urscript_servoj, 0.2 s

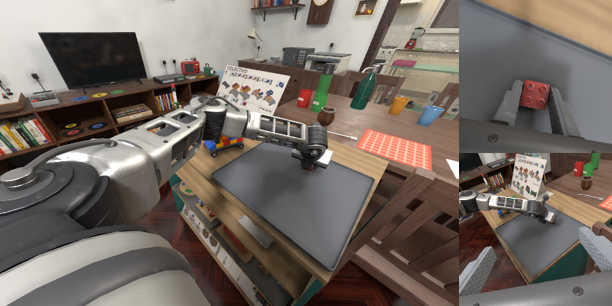R joints 67 67 -16 135 -73 67 13, 340 -134 381, 51 77 -38, 85 -53 4, 110. L joints 85 31 -100 75 -126 58 68, 651 202 26, 59 11 -80, 17 -98 0, 34. Torso joints 317. Base. Head 46 36. Camera 101 63 426, 56 58 -59, 72 -70 0
servoj([1.1718, 1.1651, -0.2849, 2.3548, -1.2784, 1.1607, 0.2292]) # right
rq_move(0) # right
servoj([1.4770, 0.5459, -1.7512, 1.3054, -2.2023, 1.0117, 1.1922]) # left
rq_move(176) # left
set_torso([0.317])
set_base([0.000, 0.000, 0.0000])
set_head([0.8018, 0.6286])

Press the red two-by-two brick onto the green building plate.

rq_move(209) # left
set_base([0.000, 0.000, -0.0001])
